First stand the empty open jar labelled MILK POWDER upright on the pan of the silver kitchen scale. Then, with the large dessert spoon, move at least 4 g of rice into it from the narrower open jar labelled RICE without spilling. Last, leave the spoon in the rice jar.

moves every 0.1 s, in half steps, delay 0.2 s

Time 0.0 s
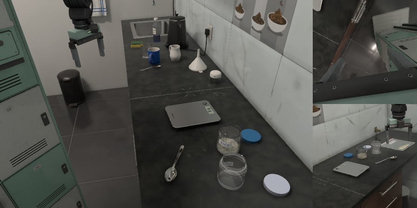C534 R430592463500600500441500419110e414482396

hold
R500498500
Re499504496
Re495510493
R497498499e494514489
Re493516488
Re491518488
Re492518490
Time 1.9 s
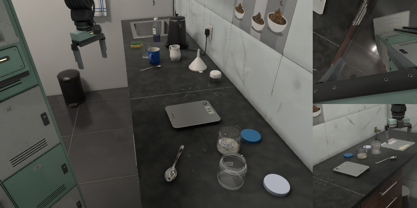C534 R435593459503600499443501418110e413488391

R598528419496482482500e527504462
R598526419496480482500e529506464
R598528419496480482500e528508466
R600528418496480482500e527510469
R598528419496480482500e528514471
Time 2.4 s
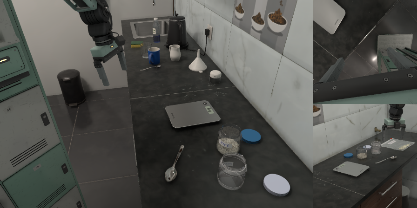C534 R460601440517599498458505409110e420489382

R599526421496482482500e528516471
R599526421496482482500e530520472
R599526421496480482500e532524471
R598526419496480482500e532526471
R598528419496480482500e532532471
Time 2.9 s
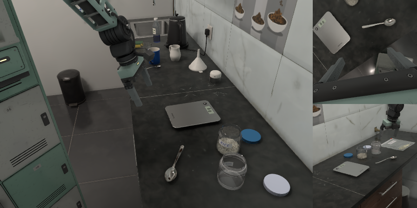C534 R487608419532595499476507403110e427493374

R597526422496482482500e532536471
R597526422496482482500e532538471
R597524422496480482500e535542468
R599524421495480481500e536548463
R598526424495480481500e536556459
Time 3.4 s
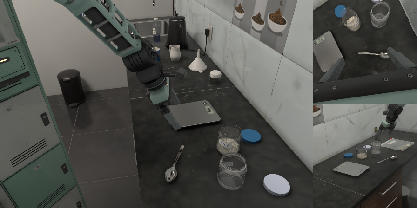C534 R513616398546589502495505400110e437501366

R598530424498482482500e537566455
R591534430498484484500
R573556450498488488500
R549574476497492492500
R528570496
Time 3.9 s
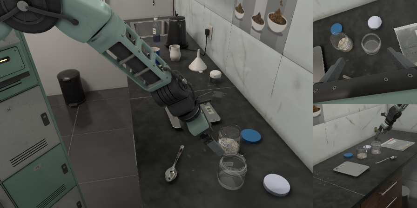C534 R539624377559581509513501401110e447517353

R516550503
R505526502
hold
R499498503
hold
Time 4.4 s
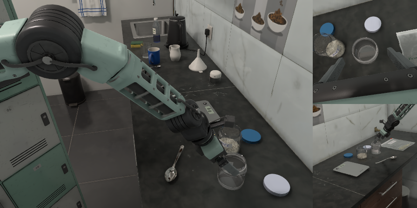C534 R547639374561579510517500401110e451535351

hold
hold
R497496503
R497494503
hold
hold
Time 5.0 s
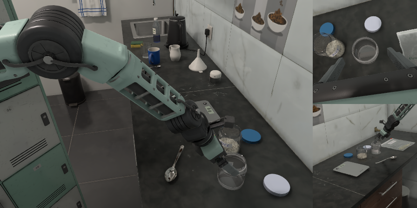C534 R547639374561579510516500401110e451535352

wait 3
Re499502492
R498496501
Re498504490
Re498504490
Re498508488
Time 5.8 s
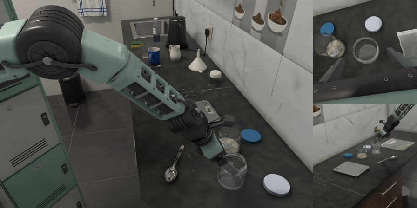C534 R547639375561579510516500401110e451535351

Re496506489
Re495510487
Re494510485
Re494510483
Re494512483
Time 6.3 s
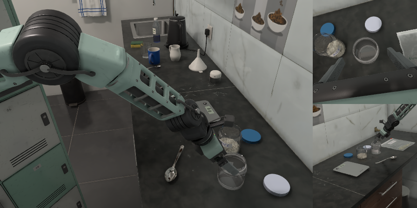C534 R547639375561579510516500401110e450537348

Re494514483
Re493514486
Re493514486
Re493514486
R498498501e493516488
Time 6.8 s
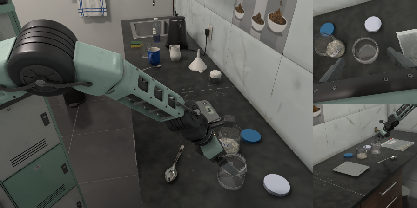C534 R547639375561579510516500401110e448541343

Re491516488
Re491518486
Re491520486
Re491520486
Re491520488
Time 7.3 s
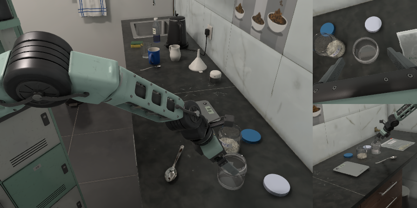C534 R547639375561579510516500401110e446545340

Re491520488
Re491520488
Re492522490
Re490522491
Re490524491
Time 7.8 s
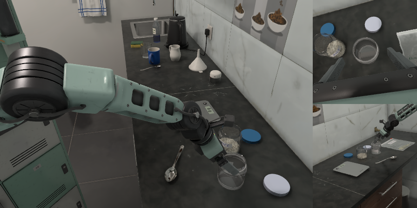C534 R547639375561579510516500401110e444551337

R498500501e490524491
Re493518494
Re494514496
hold
Re497508497
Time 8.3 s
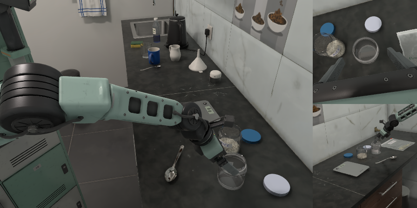C534 R547639375561579510516500401110e442555335

hold
hold
hold
hold
R499502503
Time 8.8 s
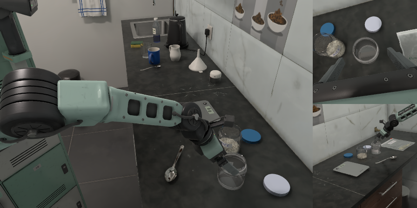C534 R547639375561579510516500401110e441557335

R505518502
R513534501
R518546502
R520546503
R520546503
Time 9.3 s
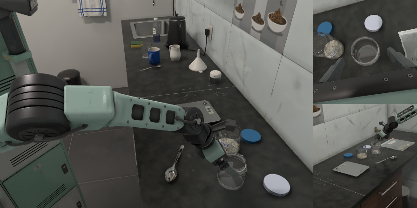C534 R549644375561579510516500401110e443560336

R522542502502500499500
R518534504
R515526505500500500500
R508514504
hold
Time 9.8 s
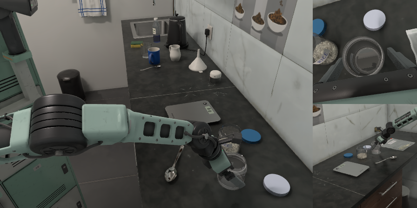C534 R555656376561579510516500401110e448573338

hold
R498498501500500500496
hold
hold
hold
R498498501500500500496
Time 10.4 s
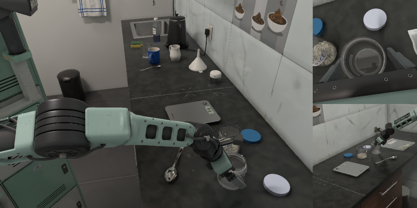C534 R556656376560579510516500401106e449575339

hold
R498498501500500500496
hold
R498498501500500500496
hold
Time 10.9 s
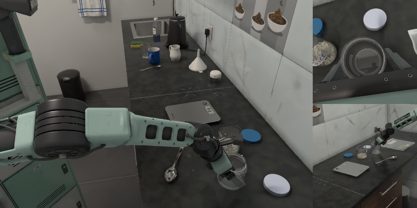C534 R556656376560579510516500401098e449575338

R498498501499500498496
hold
R499498503500500500496
hold
R498498501500500500496
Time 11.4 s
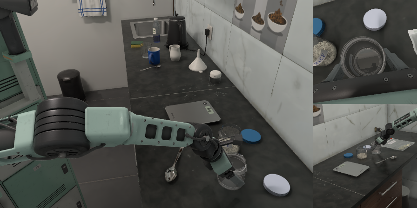C534 R556657376561579510516500401086e449574339

hold
R498498501500500500496
hold
hold
R494472500
R484444502
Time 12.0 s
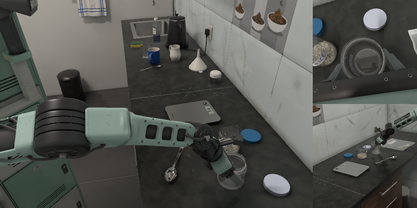C534 R556657376560579510516500401084e449575339

R462430525500496500500
R440440552500490500500e467426504
R426458576500486500500e466430519
R421476591500484500500e470440534
R424486607500484500500e474452552
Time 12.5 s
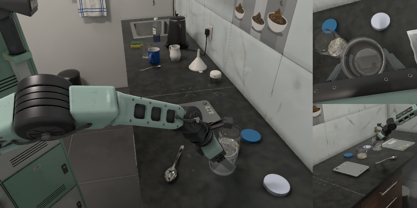C534 R547644382560579513521500402084e444562338

R433490614500486500500e481470558
R452494620500488500500
R467496623500488500500
R481500627501488502500
R490498629500490500500
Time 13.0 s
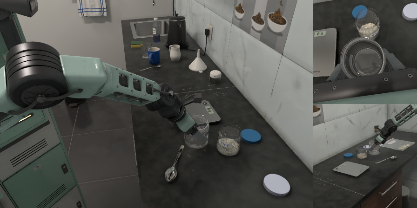C534 R530641411558579521533500406084e438551351

R493498631500490500500
R492498629499490498500
R495498625499490498500
R494502624500492500500
R498514599502494499500
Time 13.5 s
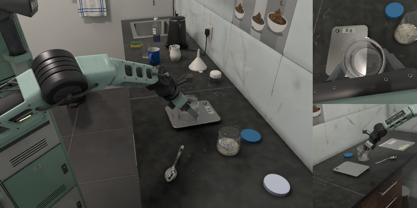C534 R527641448555579526543500410084e440566374

R502528570501494497500
R506536538
R506538515
R504530500
R500522500
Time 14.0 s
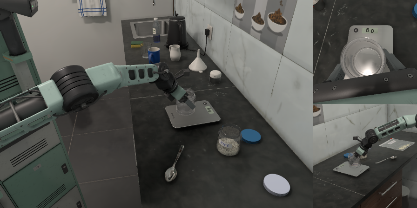C534 R527648464555579529546500411084e439579386

R498510501
hold
hold
hold
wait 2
R499498498
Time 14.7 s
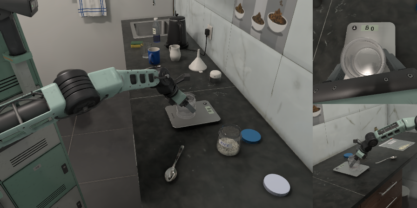C534 R528652464555579529546500411084e439583387

hold
R499498498
hold
hold
R498498501500500500526
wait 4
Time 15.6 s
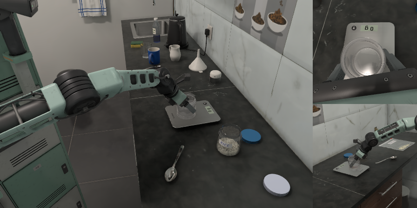C534 R528652464555579529546500411084e440583387

hold
R492486496
R482462492e501458478
R471438485498500501500
R458428479497498503500
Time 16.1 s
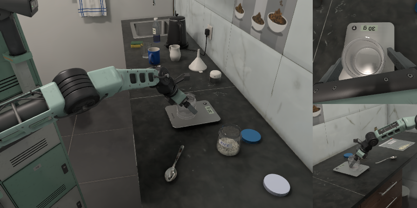C534 R527650464555579529546500411110e439582387

R443436468492492507500
R429456447484482514500
R438482425475474524500
R467504410469468531500
R491520401465464532500
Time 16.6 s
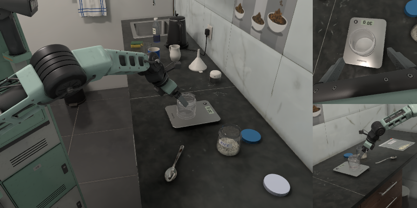C534 R514636454547584526554496416110e437561376

R502526395464462535500
R503526392464462535471
R503524392463464533500
R503524392463464533460
R503526388461462533460
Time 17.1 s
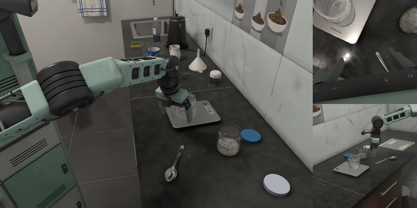C534 R513641427515599507580492440110e443567365

R502540408468468529460
R500564442479480518475
R498576471487488511500
R498566490493494505500
R497542499496498501500
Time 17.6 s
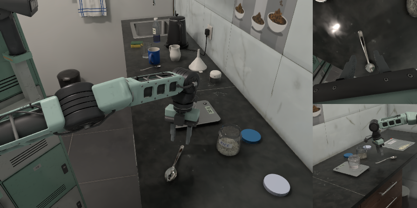C534 R514652405493598482593500464045e447582369

R498518501
hold
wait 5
R499498503
hold
hold
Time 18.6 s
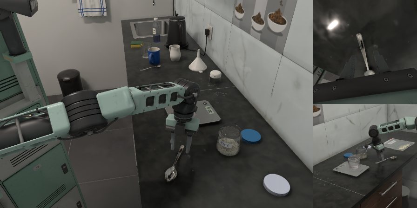C534 R514660405492597479594500466045e447590372

hold
R494514500500502500486e505510492
R492528501
R494528500
R496518501
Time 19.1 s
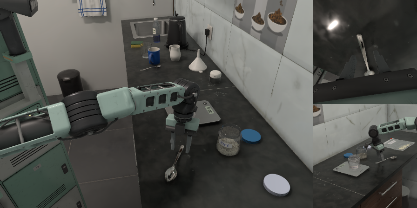C534 R513662405492597479594501465045e448591371

R498510501
hold
hold
R498500501500500500470
hold
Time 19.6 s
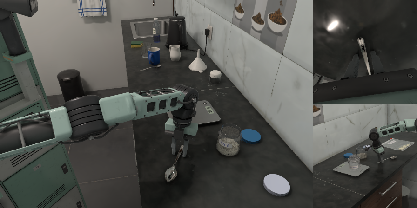C534 R513666405492597479594500465031e448592371

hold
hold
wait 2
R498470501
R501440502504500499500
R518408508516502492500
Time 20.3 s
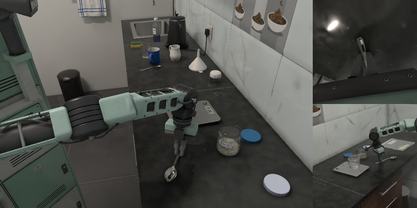C534 R513666405492597479594500465010e448593371

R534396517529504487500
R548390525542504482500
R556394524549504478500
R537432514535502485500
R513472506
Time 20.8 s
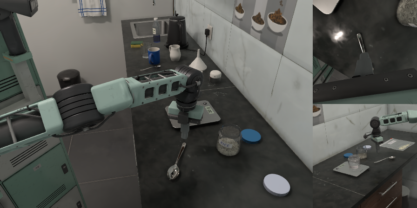C534 R521641409502600503593500463000e448576360

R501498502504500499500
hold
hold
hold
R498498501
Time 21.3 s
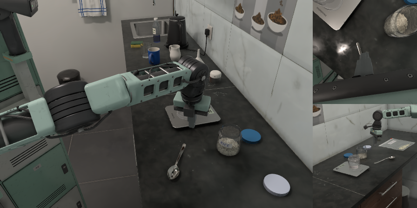C534 R525635410507599515592499462000e448575357

R497502499498500501540
R490520495492500503540
R482544492483498506540
R474566488474496512540
R469576486471496513540
R466572483470496511540
